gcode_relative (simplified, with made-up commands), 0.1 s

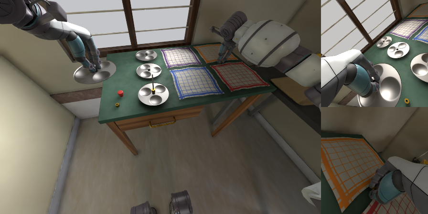R 824 -588 821, -1 1 -100, 43 -90 -1, 6, tips 22 44 153, 33 68 154, 9 72 154. L 662 145 991, 0 0 -100, -96 26 0, 3, tips 21 -45 153, 33 -68 154, 8 -68 154. Base. Head -14 54. Camera 247 -17 1228, 57 -14 -81, -24 -97 0

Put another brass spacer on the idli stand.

T1 G91 G1 X0.0 Y0.0 Z0.0 A0.0 B0.0 C0.0 S0.0
T2 G91 G1 X0.0 Y0.0 Z0.0 A0.0 B0.0 C0.0 S0.0
